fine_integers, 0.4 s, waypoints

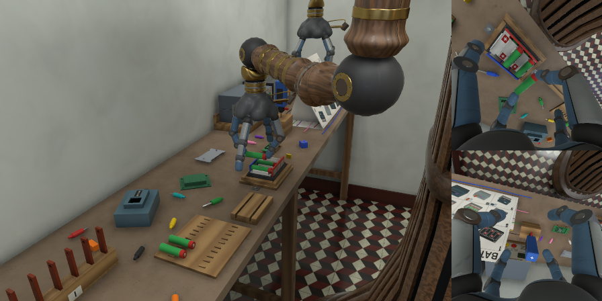R 398 -549 278, 0 0 -100, 53 85 0, 121, tips 0 -70 179, 70 0 179, 0 70 179, -70 0 179. L 424 -48 111, 0 2 -100, -100 -1 0, 59, tips 0 39 179, 116 0 177, 0 -40 179, -119 0 176. Base. Camera 34 820 513, 46 -80 -39, -88 -47 -5
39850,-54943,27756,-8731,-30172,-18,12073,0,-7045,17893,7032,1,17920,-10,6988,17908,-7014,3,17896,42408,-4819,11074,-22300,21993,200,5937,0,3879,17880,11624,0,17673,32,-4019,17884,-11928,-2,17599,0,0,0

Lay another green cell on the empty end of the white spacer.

39888,-54984,27772,-8688,-30167,-57,12106,0,-7092,17844,7023,1,17928,-10,7023,17911,-6981,3,17857,41578,-12701,10154,-22184,22248,-52,4487,0,3094,17595,11633,0,17666,32,-2894,17514,-12045,-2,17548,38,-34,-5
